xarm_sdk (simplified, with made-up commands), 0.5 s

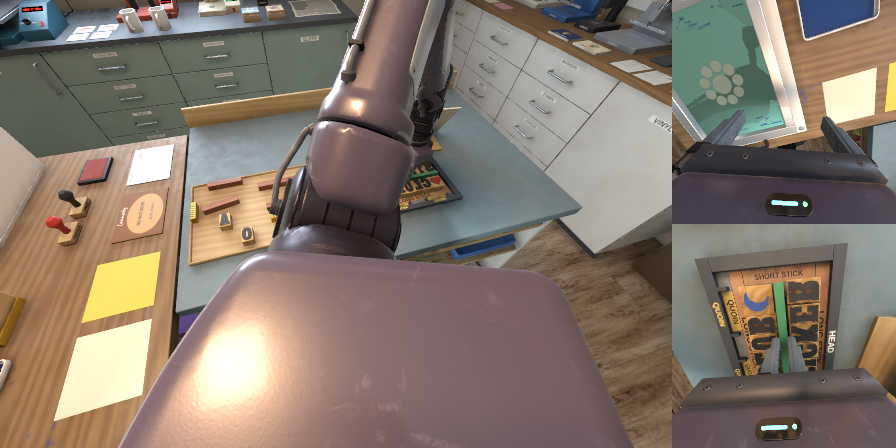R -88 -649 905, 0 0 -100, 36 -93 0, 11. L 507 70 1037, 0 0 -100, 0 -100 0, 110. Base. Head -85 53. Camera 60 -77 1424, 5 -59 -80, -100 -9 0
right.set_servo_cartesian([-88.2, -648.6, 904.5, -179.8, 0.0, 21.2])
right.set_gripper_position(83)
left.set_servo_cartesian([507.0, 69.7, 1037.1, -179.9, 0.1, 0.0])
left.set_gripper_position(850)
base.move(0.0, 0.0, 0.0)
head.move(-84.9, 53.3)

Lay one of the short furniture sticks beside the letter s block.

right.set_servo_cartesian([-87.8, -648.7, 904.8, -179.9, 0.0, 21.2])
right.set_gripper_position(199)
left.set_servo_cartesian([507.0, 69.9, 1037.1, -179.9, 0.0, 0.0])
base.move(-0.1, 0.1, 0.0)
head.move(-84.8, 53.3)
